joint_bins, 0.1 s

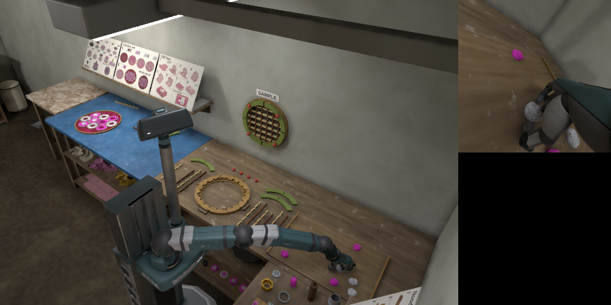R joints -39 77 28 38 0, 675 518 8, 0 0 -100, 78 63 0, 30, tips 16 16 107, 16 78 108, 6 43 74. Torso joints 514. Base. Camera 865 -540 1393, -51 63 -59, 78 63 -1

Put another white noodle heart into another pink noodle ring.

128 128 128 128 128 79 128 128 128 128 128 128 128 128 128 128 128 128 128
